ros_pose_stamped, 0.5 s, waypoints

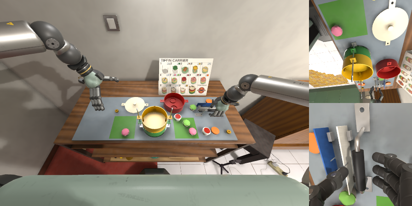R 544 -415 79, 20 0 -98, -98 1 -20, 40, tips 0 -30 145, 23 28 147, 0 28 147, -23 28 147. L 510 236 281, -4 -37 -93, 97 -25 6, 126, tips 0 98 129, 23 -97 132, 0 -97 132, -23 -97 132. Base. Head 0 52. Camera 130 -1 696, 61 0 -79, 0 -100 0
right_pose: {position: {x: 0.5440, y: -0.4146, z: 0.0786}, orientation: {x: -0.700, y: 0.707, z: -0.073, w: 0.072}}
right_gripper: {position: 0.0399}
right_thumb: {thumb_x: 0.0000, thumb_y: -0.0296, thumb_z: 0.1447}
right_index: {index_x: 0.0230, index_y: 0.0279, index_z: 0.1467}
right_middle: {middle_x: 0.0000, middle_y: 0.0280, middle_z: 0.1466}
right_ring: {ring_x: -0.0230, ring_y: 0.0276, ring_z: 0.1465}
left_pose: {position: {x: 0.5104, y: 0.2358, z: 0.2809}, orientation: {x: 0.779, y: 0.597, z: -0.132, w: 0.138}}
left_gripper: {position: 0.1261}
left_thumb: {thumb_x: 0.0000, thumb_y: 0.0981, thumb_z: 0.1290}
left_index: {index_x: 0.0230, index_y: -0.0966, index_z: 0.1322}
left_middle: {middle_x: 0.0000, middle_y: -0.0968, middle_z: 0.1322}
left_ring: {ring_x: -0.0230, ring_y: -0.0968, ring_z: 0.1321}
base: {forward: 0.0000, left: 0.0000, turn_left: 0.000}
head: {pan: -0.001, tilt: 0.907}

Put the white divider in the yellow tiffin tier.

right_pose: {position: {x: 0.5450, y: -0.4159, z: 0.0814}, orientation: {x: -0.703, y: 0.704, z: -0.070, w: 0.076}}
right_gripper: {position: 0.0249}
right_thumb: {thumb_x: 0.0000, thumb_y: -0.0228, thumb_z: 0.1446}
right_index: {index_x: 0.0230, index_y: 0.0187, index_z: 0.1467}
right_middle: {middle_x: 0.0000, middle_y: 0.0189, middle_z: 0.1466}
right_ring: {ring_x: -0.0230, ring_y: 0.0185, ring_z: 0.1465}
left_pose: {position: {x: 0.5101, y: 0.2360, z: 0.2815}, orientation: {x: 0.779, y: 0.597, z: -0.132, w: 0.138}}
left_thumb: {thumb_x: 0.0000, thumb_y: 0.0980, thumb_z: 0.1291}
left_index: {index_x: 0.0230, index_y: -0.0962, index_z: 0.1316}
left_middle: {middle_x: 0.0000, middle_y: -0.0969, middle_z: 0.1317}
left_ring: {ring_x: -0.0230, ring_y: -0.0975, ring_z: 0.1315}
base: {forward: 0.0010, left: 0.0007, turn_left: 0.001}
head: {pan: 0.001, tilt: 0.907}
